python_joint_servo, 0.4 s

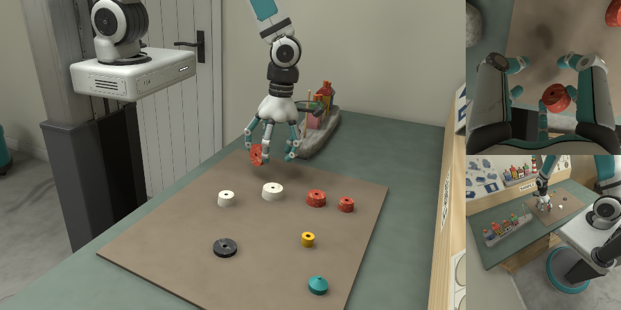R joints -5 32 119 -9 33 138, 497 15 892, -5 -9 -100, -58 -81 10, 86, tips 0 -50 147, 47 -15 146, 31 41 147, -31 41 147, -47 -15 147. Torso joints 729. Base. Camera 742 -788 1292, -36 82 -44, 91 41 1
arm.servo_j([-0.080, 0.551, 2.080, -0.150, 0.569, 2.404])
arm.gripper.move(0.086)
arm.move_thumb(0.000, -0.050, 0.147)
arm.move_index(0.047, -0.015, 0.146)
arm.move_middle(0.031, 0.041, 0.147)
arm.move_ring(-0.031, 0.041, 0.147)
arm.move_little(-0.047, -0.015, 0.147)
torso.move(0.729)
base.move(0.000, 0.000, 0.000)

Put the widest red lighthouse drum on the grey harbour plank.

arm.servo_j([-0.147, 0.485, 2.165, -0.330, 0.523, 2.295])
arm.gripper.move(0.070)
arm.move_middle(0.021, 0.038, 0.145)
arm.move_ring(-0.021, 0.038, 0.145)
